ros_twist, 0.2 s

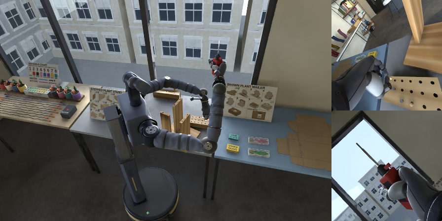R 548 -49 1533, -15 99 7, 95 13 28, 0, tips 24 33 125, 21 47 113, 6 33 95, -8 32 95, -26 44 104. L 597 79 908, 0 0 -100, 12 99 0, 0, tips 17 -36 106, 19 -54 108, 6 -44 68, -10 -41 60, -21 -40 54. Base. Camera -79 -1076 2225, 21 71 -67, 93 -35 -8

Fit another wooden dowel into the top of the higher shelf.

right_twist: {linear: {x: 0.000, y: 0.000, z: 0.000}, angular: {x: 0.00, y: 0.00, z: 0.00}}
right_gripper: {position: 0.000}
right_thumb: {thumb_x: 0.000, thumb_y: 0.000, thumb_z: 0.000}
right_index: {index_x: 0.000, index_y: 0.000, index_z: 0.000}
right_middle: {middle_x: 0.000, middle_y: 0.000, middle_z: 0.000}
right_ring: {ring_x: 0.000, ring_y: 0.000, ring_z: 0.000}
right_little: {little_x: 0.000, little_y: 0.000, little_z: 0.000}
left_twist: {linear: {x: -0.106, y: 0.056, z: 0.191}, angular: {x: 0.01, y: -0.01, z: -0.17}}
left_gripper: {position: 0.000}
left_thumb: {thumb_x: 0.000, thumb_y: 0.000, thumb_z: 0.000}
left_index: {index_x: 0.000, index_y: 0.000, index_z: 0.000}
left_middle: {middle_x: 0.000, middle_y: 0.000, middle_z: 0.000}
left_ring: {ring_x: 0.000, ring_y: 0.000, ring_z: 0.000}
left_little: {little_x: 0.000, little_y: 0.000, little_z: 0.000}
cmd_vel: {linear: {x: 0.000, y: 0.000}, angular: {z: 0.00}}
